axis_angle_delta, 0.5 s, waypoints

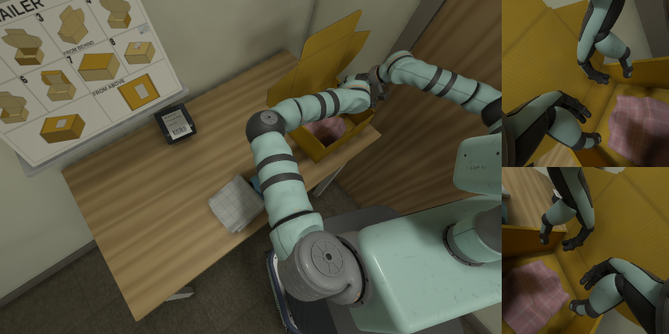R 568 -152 172, 0 0 -100, 74 68 0, 29, tips 13 19 105, 17 60 105, 3 60 105. L 533 -60 173, 0 0 -100, -100 1 0, 28, tips 13 -19 105, 18 -60 106, 3 -59 105. Base. Camera 64 361 897, 40 -14 -91, -26 -96 3

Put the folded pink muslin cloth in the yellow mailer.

right position: -0.2 0.1 -1.6; rotation: -0.30 0.95 0.00 2.1; gripper: 1.1; thumb: 0.0 0.7 0.0; index: 0.0 -0.6 0.0; middle: 0.0 -0.6 0.0
left position: -0.5 -0.3 -1.6; rotation: -0.39 0.92 0.01 2.4; gripper: 1.0; thumb: 0.0 -0.9 0.0; index: 0.0 0.8 0.0; middle: 0.0 0.6 0.0
base: 0.0 0.1 0.0
